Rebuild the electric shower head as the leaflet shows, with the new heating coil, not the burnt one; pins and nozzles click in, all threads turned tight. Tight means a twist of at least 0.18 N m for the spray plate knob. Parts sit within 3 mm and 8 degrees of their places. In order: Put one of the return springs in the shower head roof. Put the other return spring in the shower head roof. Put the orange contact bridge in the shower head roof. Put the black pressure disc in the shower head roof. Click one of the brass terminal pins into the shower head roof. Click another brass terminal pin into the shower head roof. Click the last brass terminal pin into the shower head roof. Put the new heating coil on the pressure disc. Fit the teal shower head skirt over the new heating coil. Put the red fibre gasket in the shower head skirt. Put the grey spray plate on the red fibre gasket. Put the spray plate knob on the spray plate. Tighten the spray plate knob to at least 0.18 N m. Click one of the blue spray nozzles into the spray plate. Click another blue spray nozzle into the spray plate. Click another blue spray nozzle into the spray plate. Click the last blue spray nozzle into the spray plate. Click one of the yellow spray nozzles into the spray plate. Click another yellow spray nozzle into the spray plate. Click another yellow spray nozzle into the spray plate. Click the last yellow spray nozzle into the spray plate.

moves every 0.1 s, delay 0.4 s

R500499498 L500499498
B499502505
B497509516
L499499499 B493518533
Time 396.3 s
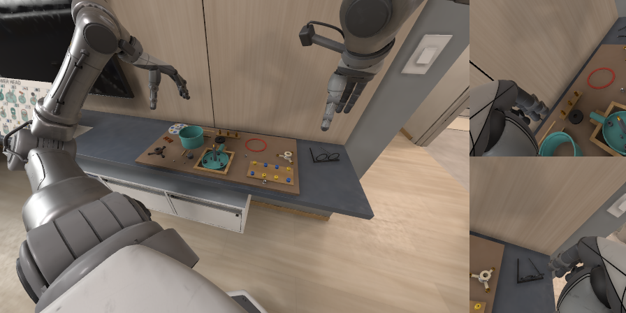C542 R560545341500600500563500578104t509490633i525612635m507613635r489613631e610507264 L446551379500600500437500422104t509510633i525388635m507387635r489387631e380563323 E539541

B489526548
B486532561
B484536569
B483538573
B483538573
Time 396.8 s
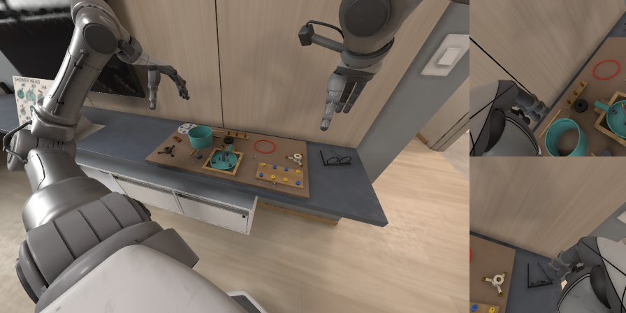C542 R559545341500600500563501578104t509490633i525612635m507613635r489613631e608507264 L445551379499600500437499422104t509510633i525388635m507387635r489387631e378563323 E539541

B484536568
B486531560
B490524547
B493517532
B497508515
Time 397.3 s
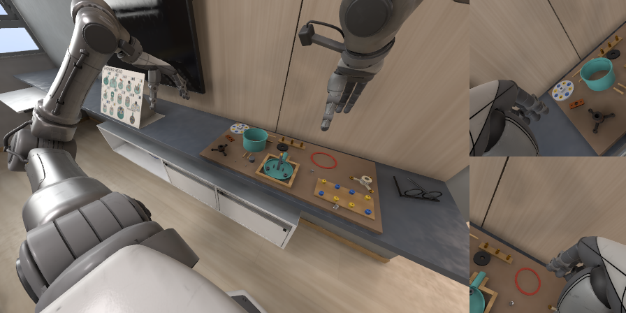C542 R560545340500600500563500578104t509490633i525612635m507613635r489613631e613507260 L446552379500600500437500422104t509510633i525388635m507387635r489387631e385563325 E539541

hold
hold
hold
hold
hold
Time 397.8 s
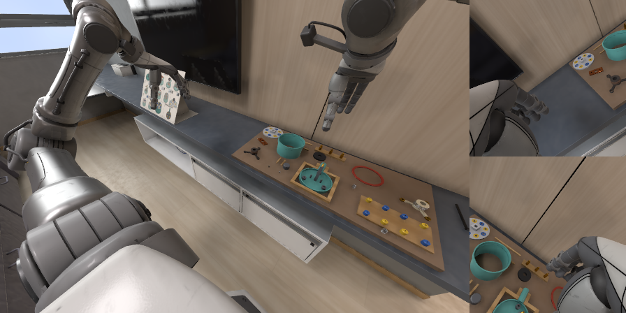C542 R561545340500600500563500578104t509490633i525612635m507613635r489613631e611507264 L447552379500600500437500422104t509510633i525388635m507387635r489387631e381562323 E539541

hold
hold
E501499
E507484
E518460
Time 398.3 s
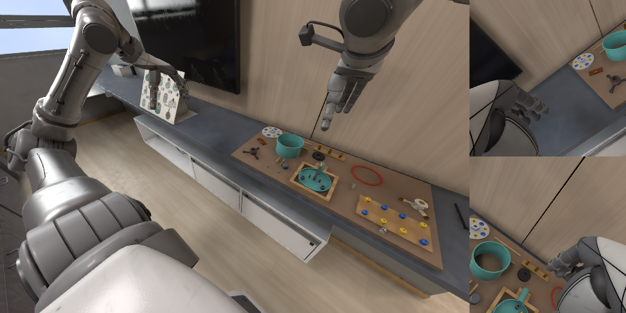C542 R560545340500600500563500578104t509490633i525612635m507613635r489613631e610507264 L446552379500600500437500422104t509510633i525388635m507387635r489387631e380563323 E539541

E528438
E530434
E522451
hold
hold
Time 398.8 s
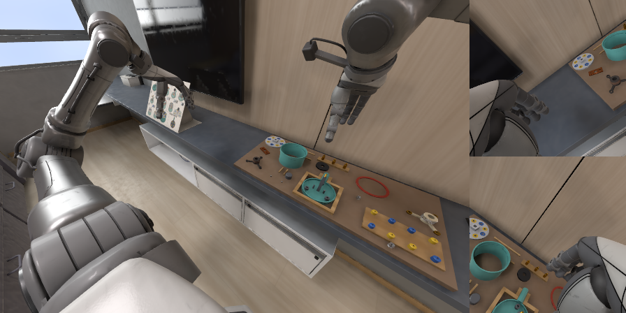C537 R564547337500600500566500575104t509490633i525612635m507613635r489613631e611509259 L452553380500600500434500425104t509510633i525388635m507387635r489387631e383565327 E541536

hold
hold
hold
hold
E498502
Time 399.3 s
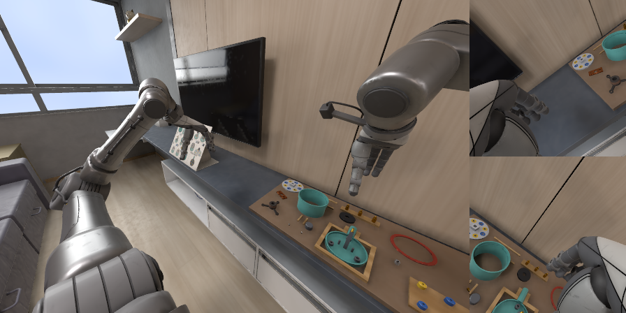C525 R574552330500600500572500569104t509490633i525612635m507613635r489613631e613514248 L466558383500600500427500431104t509510633i525388635m507387635r489387631e393570337 E547524

E481511
E452527
E417545
E391559
E382564
E394558
E423542
hold
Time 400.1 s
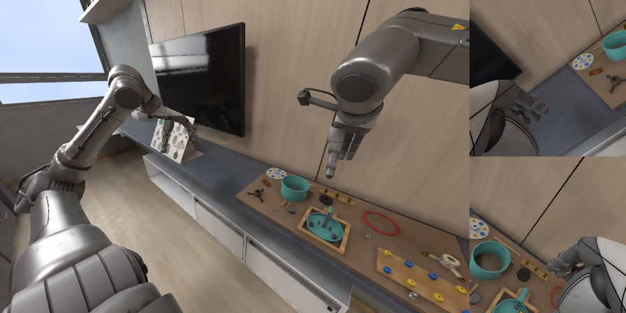C530 R558550340500600500561500579104t509490633i525612635m507613635r489613631e609512264 L443556376500600500438500421104t509510633i525388635m507387635r489387631e378568320 E538529

hold
hold
hold
hold
hold
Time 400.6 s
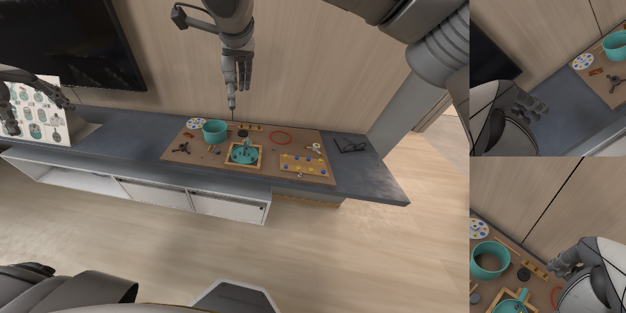C545 R496544356500600500516500599104t509490633i525612635m507613635r489613631e577506314 L378550332500600500484500401104t509510633i525388635m507387635r489387631e348561251 E510545

hold
R500500498
R497502497499500503500
R491505494497500508500e501505502
R485508491494501513500e502508503
R480510487491502518500e504511504
R474511482488504523500e505517506
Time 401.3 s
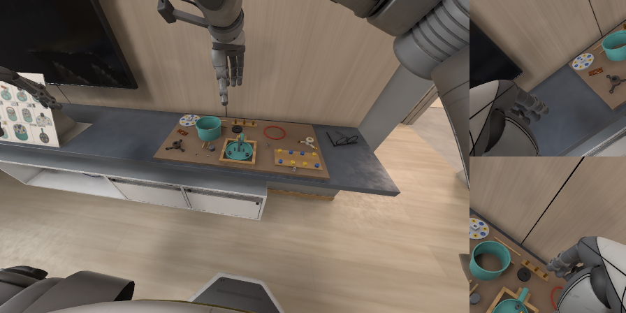C546 R494544355499600499515501599104t509490633i525612635m507613635r489613631e576506315 L377550331500600500485500401104t509510633i525388635m507387635r489387631e348561249 E509545

R468510477484506528500e507521507
R463506473479508533500e509524507
R462498470473511537500e511528507
R462489468467515540500e512533507
R464479470460518542500e513537507
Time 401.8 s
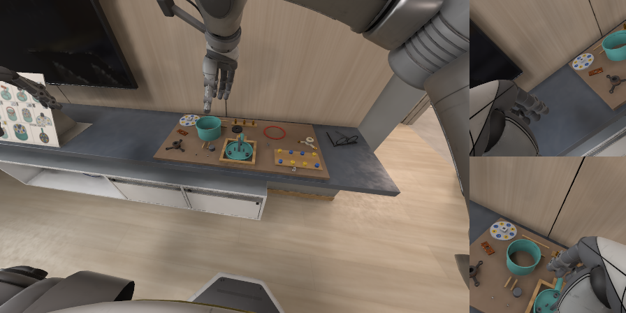C546 R483549349471595486516520597104t509490633i525612635m507613635r489613631e578510317 L377550331500600500485500401104t509510633i525388635m507387635r489387631e348561249 E509545

R470467476453521543500e515537505
R479457486445524543500e515542504
R489451499436526542500e517545502
R502449516429526541500e517547500
R515452534424525540500e517547498
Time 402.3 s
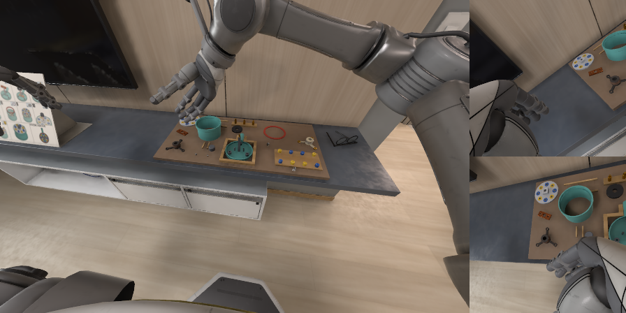C546 R459540332412529462502581558104t509490633i525612635m507613635r489613631e585527320 L377550331500600500485500401104t509510633i525388635m507387635r489387631e348561249 E509545

R526458546422523539500e516543496
R534464551423520537500e516532494
R539469551428518535500
R541474547433517533500
R542484542436517531500
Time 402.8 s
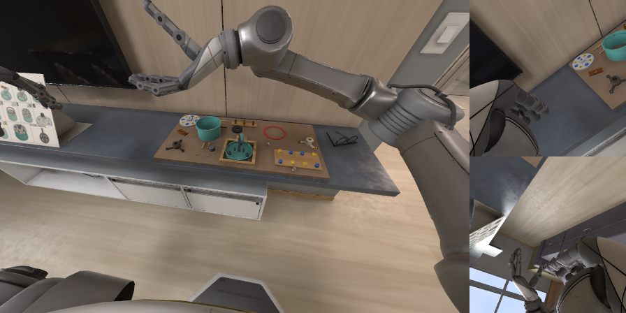C546 R459515342413454518450580465104t509490633i525612635m506613635r489613631e592544320 L377550331500600500485500401104t509510633i525388635m507387635r489387631e348562249 E509545

R542497537438517530500e514495494
R541512531439518528500e513495494
R540527525441519525500
R539536516444521522500
R538544507448523519500e513490493
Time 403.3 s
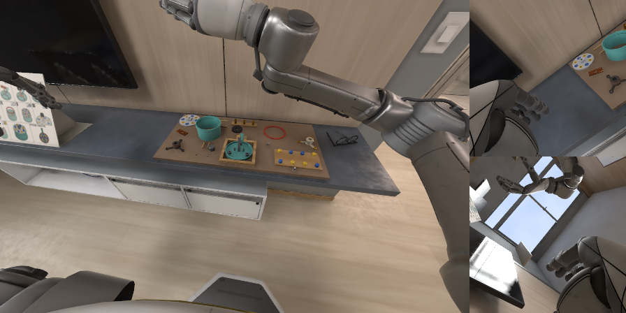C546 R482504372456494590417464457104t509490633i525612635m506613635r489613631e602548316 L377550331500600500485500401104t509510633i525388635m507387635r489387631e348561249 E509545

R537548498451524516500
R537550490455525512500
R537548482459525509500e510488493
R536545477464525505500
R535540474469524502500
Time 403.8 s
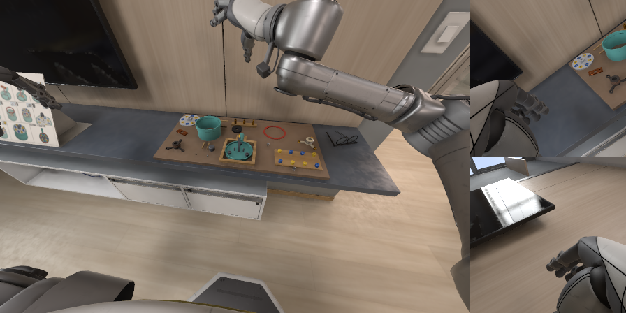C546 R500523380475560576436431534104t509490633i525612635m506613635r489613631e607545313 L377550331500600500485500401104t509510633i525388635m507387635r489387631e348561249 E509545

R533536472473522500500
R532531472476521498500
R529525473480518496500
R525520475483514495500
R521515479486511495500
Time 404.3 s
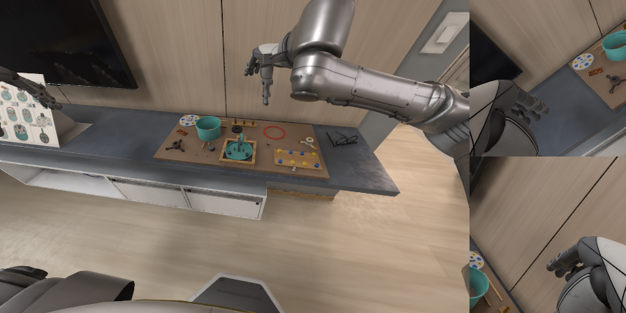C546 R520550367489595528474470592104t509490633i525612635m506613635r489613631e614541309 L377550331500600500485500401104t509510633i525388635m507387635r489387631e348561249 E509545

R516511484490508496500
R510506489494505497500
R506502494
R503500497499501499500
hold
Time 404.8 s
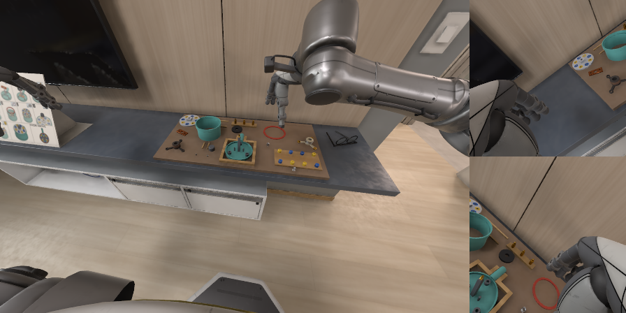C546 R531561356498600504495496600104t509490633i525612635m506613635r489613631e616539307 L377550331500600500485500401104t509510633i525388635m507387635r489387631e348561249 E509545

hold
hold
hold
hold
R501498498
hold
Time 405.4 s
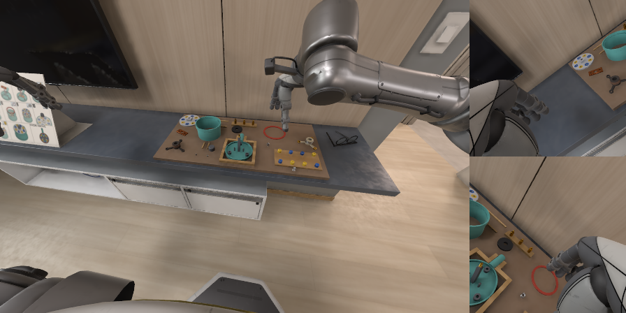C546 R533562354500600500499500600104t509490633i525612635m506613635r489613631e617538307 L377550331500600500485500401104t509510633i525388635m507387635r489387631e348561249 E509545

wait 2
Rm500499500
Ri497500500m499484499r500491501
Ri494500500m498457486r499460495
Ri493500500m500442462r500434467
Ri495500499m501456450r500446446
Rm502480463r502475453
Rr501497474
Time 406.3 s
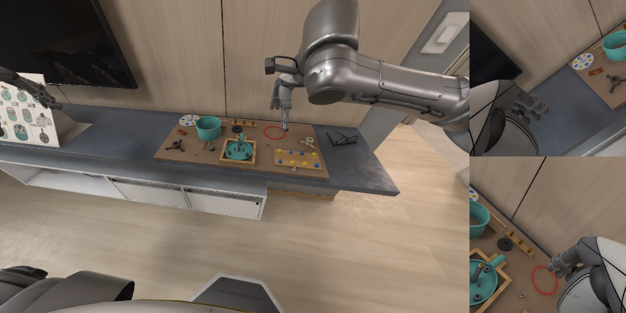C546 R533562354500600500499500600104t509490633i524612635m506608635r489611632e617537307 L377550331500600500485500401104t509510633i525388635m507387635r489387631e348561249 E509545

Rm500499495
Rm500500498r500500495
R502504502t501505501i500499500r500500498
R503512507500502501500t501509501i499496500
R505522514500504502500t502511500i500494499
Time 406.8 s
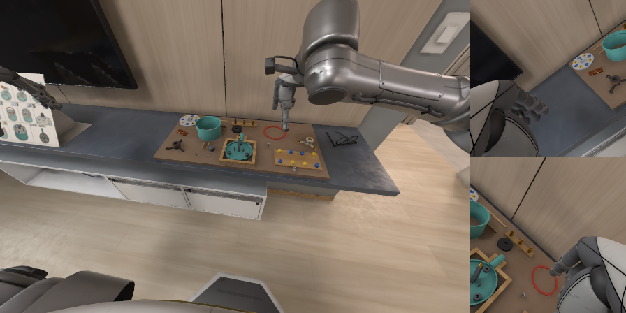C546 R533562354500600500499500600071t509490633i517608636m506547582r489543574e617537307 L377550331500600500485500401104t509510633i525388635m507387635r489387631e348561249 E509545

R506528519501505503500t502510500i500496499
R507532521501506504500t502509500i500497498
R507533522502508504500t502510500i500495499
R507534522502508504500t502510500i500493499
R507534522502509504500t502511500i500491500
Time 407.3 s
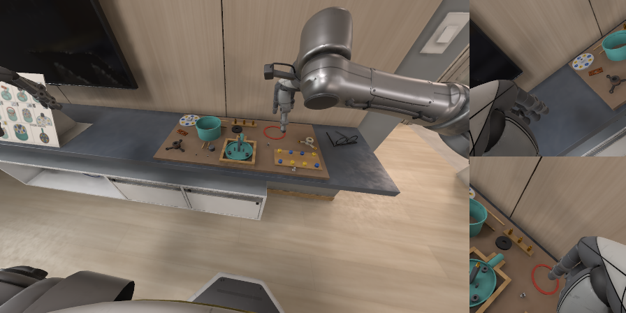C546 R534566357499600500502500600059t510499634i516601637m506547580r489543571e617541307 L377550331500600500485500401104t509510633i525388635m507387635r489387631e348561249 E509545

R507535522502508504500t502510500i500490500
R507534522503508504500t502509500i500489500
R507533521503507504500t501508500i499489500
R506530518502506503500t501506500i500489500
R505526514502505502500t501506500i500490500
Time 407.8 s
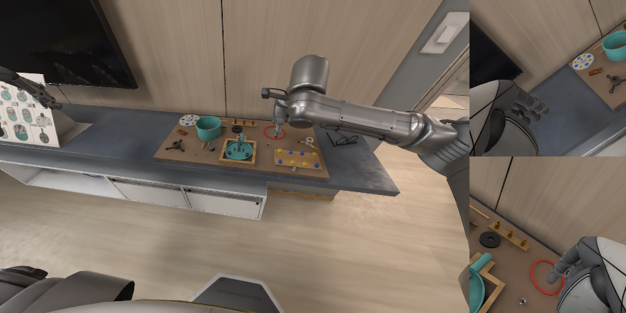C546 R537584369492600502515499599038t513515634i517591635m506547580r489543571e617554307 L377550331500600500485500401104t509510633i525388635m507387635r489387631e348561249 E509545

R504521509t500501500i500495500e498512499
R502514504501501501500t501502500i500497500
Rt500503499i500496499
Rt501518495i502481494m500500498r500500498
Rt500501500i499500500m500501500r501500500
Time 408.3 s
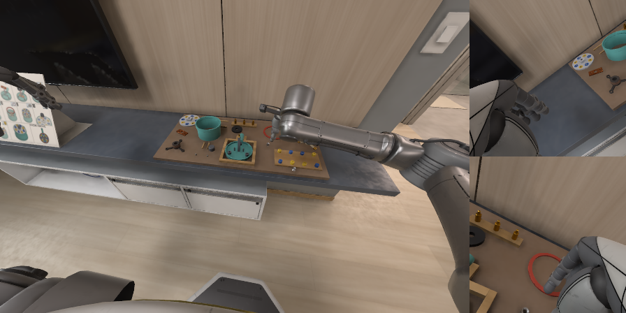C546 R539601380487599506527497596016t515527634i517573635m507547580r489543571e615567306 L377550331500600500485500401104t509510633i525388635m507387635r489387631e348561249 E509545

Rt500504500i501497500m500500499r500500499
R499505499t499493503i499510503m500500501r500500501
R495514500
R493519500
R496517500i499502500
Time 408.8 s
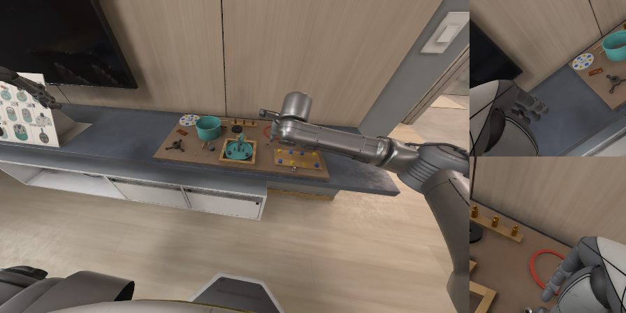C546 R540604381487599507527497596004t516535632i517565634m507547580r490543571e616568306 L377550331500600500485500401104t509510633i525388635m507387635r489387631e348561249 E509545

R500511499
R501505498
hold
hold
hold
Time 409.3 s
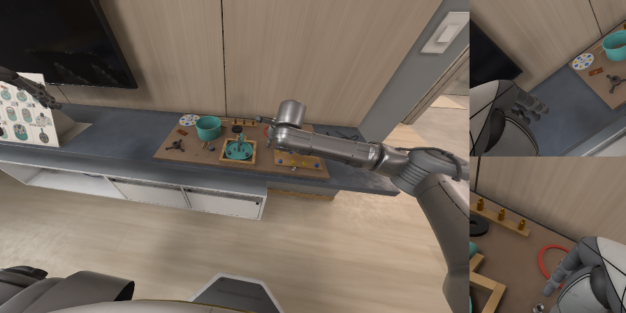C546 R538610381487599507527497596012t515531635i517571635m507547580r489543571e614572306 L377550331500600500485500401104t509510633i525388635m507387635r489387631e348561249 E509545

Rt501504500i500497500
Rt501506500i500496500
Rt501506500i500496500
Rt501506500i500495500
Rt501506500i501495500
Rt501505500i501495500
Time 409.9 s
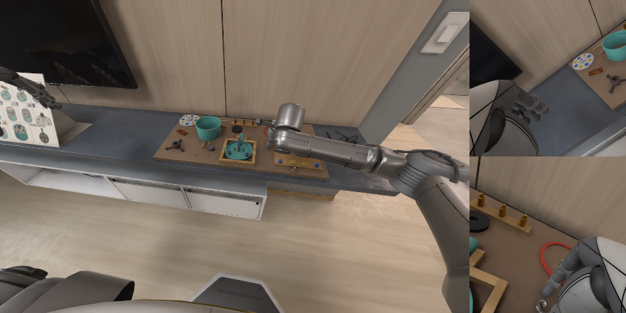C546 R538612381487599507527497596010t515532635i516569635m507547580r489543571e614573306 L377550331500600500485500401104t509510633i525388635m507387635r489387631e348561249 E509545

Rt500502499i500499500
Rt501506498i501495498m500500499r500500499
Rt501511496i501490496m500500497r500500497
Rt501513496i502488496m500500496
R500496499t501512496r500500497
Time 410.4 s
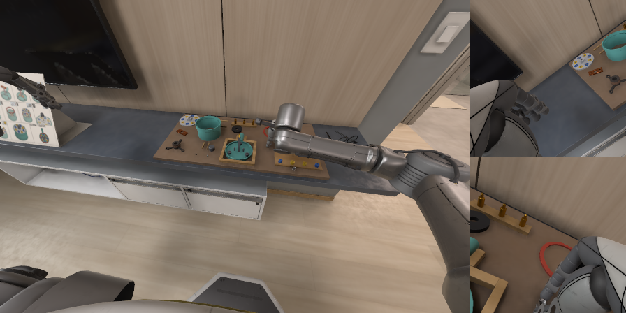C546 R538612381487599507527497596001t517539635i517564636m507547580r489543571e614573306 L377550331500600500485500401104t509510633i525388635m507387635r489387631e348561249 E509545

R500492499t501512496m500500497r500500497
R495487497t501512496m500500497r500500497
R485485492t501512496m500500497r500500497
R471485487t501511496m500500497r500501497e482494513
R461487483500501500500e474495517
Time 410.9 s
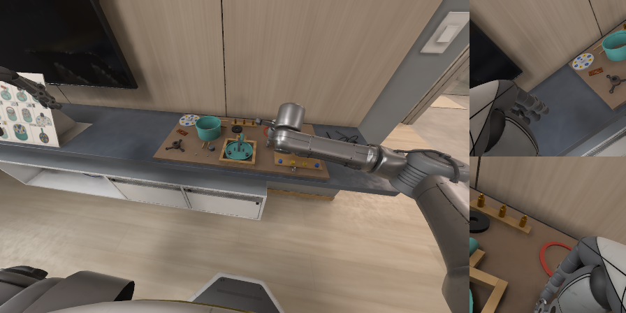C546 R537611381487599507527497596000t517540634i517563635m507547576r489544568e614573306 L377550331500600500485500401104t509510633i525388635m507387635r489387631e348561249 E509545

R455488480t501511496m500500497r500501497e470496518
R456491480
R462494484t501511497m500500497r500501498
R473502489
R485505494t501511496m500501498r500502499
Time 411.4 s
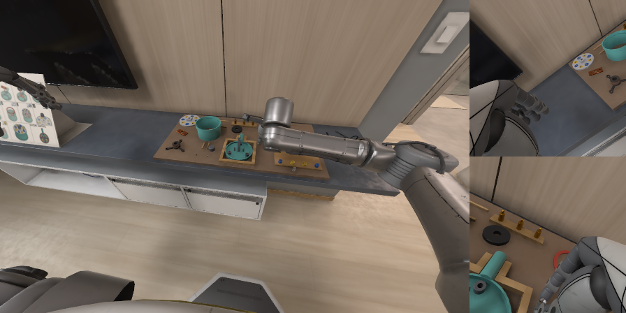C546 R522604374487599507528497596000t517540634i518563635m507548571r489545563e604570312 L377550331500600500485500401104t509510633i525388635m507387635r489387631e348561249 E509545

hold
R500500498
hold
hold
R500501498
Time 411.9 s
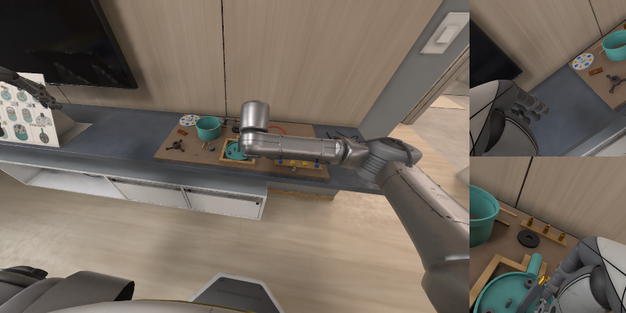C546 R510605370487599507528497596000t517540634i518563635m507548568r489546560e595572316 L377550331500600500485500401104t509510633i525388635m507387635r489387631e348561249 E509545

R500504498
R500507498
R500508498
R500509499
R500510499
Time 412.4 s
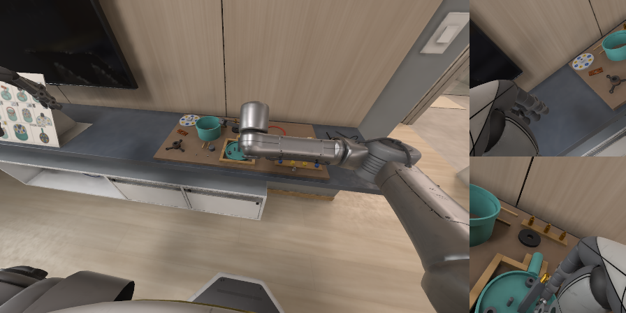C546 R510605369487599507528497596000t517540634i518563635m507549568r489547560e594572316 L377550331500600500485500401104t509510633i525388635m507387635r489387631e348561249 E509545

R501507499
hold
R501499499
hold
Rt501508498i501491497
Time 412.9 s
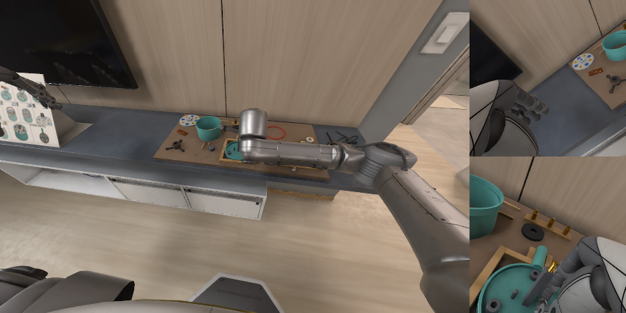C546 R510610369487599507528497596000t517540634i518563635m507549568r489547560e594575316 L377550331500600500485500401104t509510633i525388635m507387635r489387631e348561249 E509545

Rt500503499i500497499
R501499499500499500500t500499500i500501500
hold
Ri500501500
Rt500499500i500501500
R501498499t500497500i500503500
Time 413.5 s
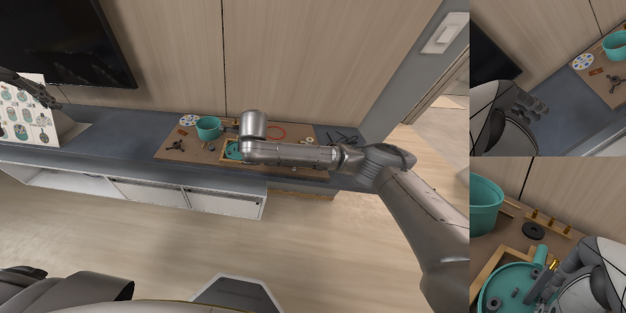C546 R510610369487599507528497596000t517539634i517563635m507549568r489547560e594575315 L377550331500600500485500401104t509510633i525388635m507387635r489387631e348561249 E509545

R505491497501499500500t499493500i500506500m500499503r500499503e505493500
R511484494501496500500t499493500i499505500m500497505r500497506
R524484489500485499500m500499508r500497507
R535489485499473498500m500500505r500498507
R538492483499465497500m500500503
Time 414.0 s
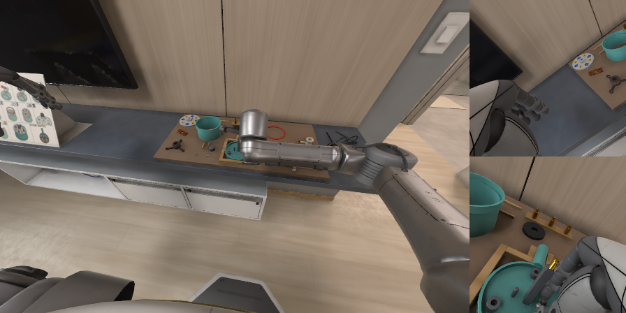C546 R510610369487599507527497596005t516536634i517567636m507548568r489547560e595574315 L377550331500600500485500401104t509510633i525388635m507387635r489387631e348561249 E509545

R536494483500462497500m500500502r500500503e555482466
R533495485501462497500m500500502e549478466
R531496486501462498500m500500502r500500501
R531496486501461498500m500500502 L500499499
R531497485501461498500m500500502
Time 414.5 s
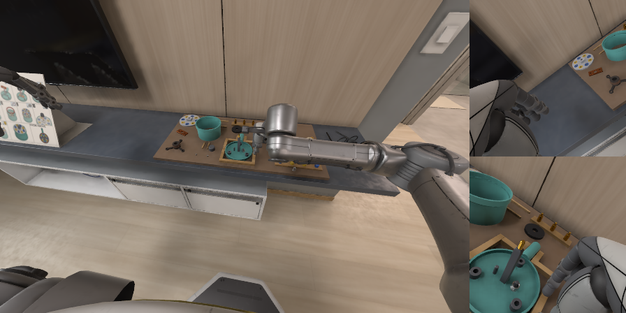C546 R523604363489599502487497599012t515531634i517571636m507546576r489543570e619567304 L377550331500600500485500401104t509510633i525388635m507387635r489387631e347561249 E509545

R532496485502462498500
R533496485502462498500m500501502
R536497484502463498500
R536497483502464499500
R529502485502472500500
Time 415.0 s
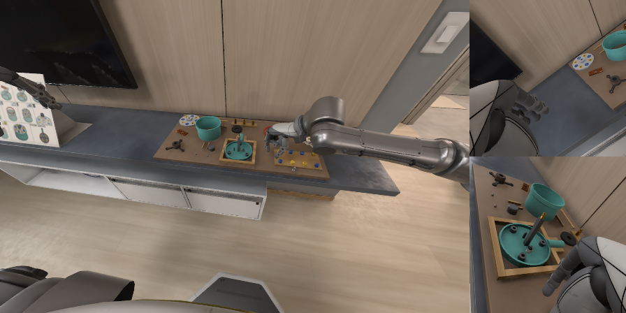C546 R538603356494600498433497574012t515530634i517571636m507546579r489543571e634557291 L377550331500600500485500401104t509510633i525388635m507387635r489387631e347561249 E509545

R521505490501482501500
R511505494500491500500
hold
R501500499
hold
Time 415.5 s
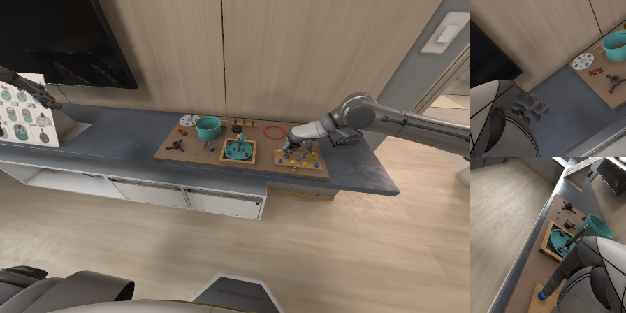C546 R554602349497600501402497522012t515530634i517571636m507547580r489543571e641549282 L376550331500600500485500401104t509510633i525388635m507387635r489387631e347561249 E509545

hold
hold
R499509496
R498519493
R498521493
R500515496
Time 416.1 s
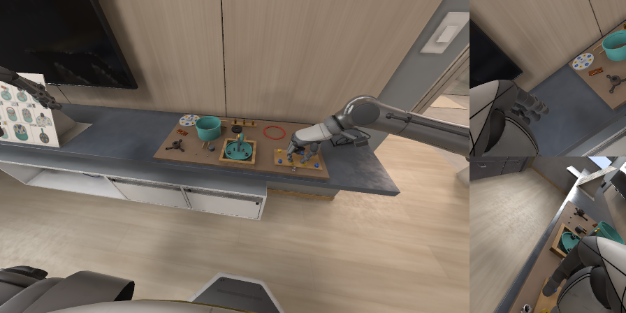C546 R557604348497600501401497514012t515530634i517571636m507547580r489543571e642550281 L376550331500600500485500401104t509510633i525388635m507387635r489387631e347561249 E509545

R500507498
hold
hold
hold
Rt501503500i500496500
